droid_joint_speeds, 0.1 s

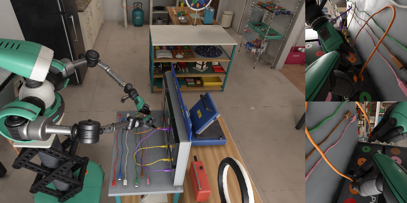R joints 94 8 -124 70 10 -19 38, 651 73 846, 77 -9 -64, 12 99 0, 0, tips 11 38 125, 17 52 126, 6 45 63, -10 42 57, -22 41 51. L joints 94 56 -118 90 -10 8 31, 618 206 866, 77 1 -64, -1 100 -1, 2, tips 15 -34 124, 16 -58 126, 7 -45 63, -10 -43 56, -22 -42 51. Torso joints 263. Base. Camera 568 -888 1840, 5 78 -62, 100 -5 2

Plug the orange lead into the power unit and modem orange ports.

[-0.34, 0.02, 0.43, 0.03, -0.16, -0.62, -0.26, 1.00, 0.000, 0.000, 0.000, 0.000, 0.000, 0.000, 0.000, 0.000, 0.000, 0.000, 0.000, 0.000, 0.000, 0.000, 0.000, 0.02, 0.00, -0.02, 0.01, 0.00, 0.00, 0.01, 1.00, 0.000, 0.000, 0.000, 0.000, 0.000, 0.000, 0.000, 0.000, 0.000, 0.000, 0.000, 0.000, 0.000, 0.000, 0.000, -0.003, 0.000, 0.000, 0.00]
